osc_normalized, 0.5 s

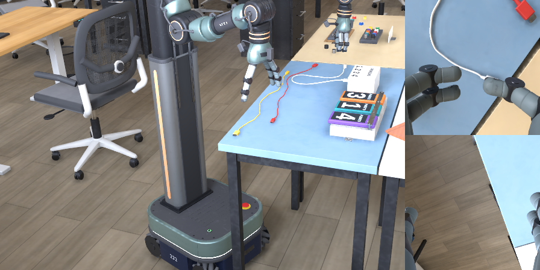R 544 -237 234, 0 0 -100, 0 100 0, 126, tips 0 -75 146, 12 74 147, -12 74 147. L 323 564 90, -4 -10 -99, -71 71 -4, 22, tips 0 19 128, 12 -19 130, -12 -20 130. Base. Camera 1496 -1388 839, -65 61 -45, 71 70 -7

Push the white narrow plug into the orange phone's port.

[0.000, 0.000, 0.000, 0.000, 0.000, 0.000, -1.00, 0.000, 0.000, 0.000, 0.000, 0.000, 0.000, 0.000, 0.000, 0.000, 0.005, 0.083, -0.101, 0.052, -0.004, 0.572, 0.61, 0.000, -0.008, 0.004, 0.000, 0.006, 0.000, 0.000, 0.013, 0.000, 0.000, 0.000, 0.000]
